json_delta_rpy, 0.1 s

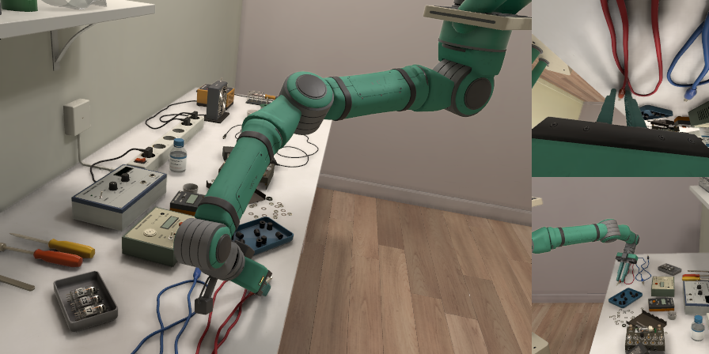R 122 558 853, 16 -69 -71, 97 22 0, 21. Camera -414 1144 1453, 63 -66 -41, -69 -72 11

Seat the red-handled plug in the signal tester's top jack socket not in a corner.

{"arm": {"position": {"x": 0.4, "y": -0.6, "z": -0.3}, "grip": 0.00}}
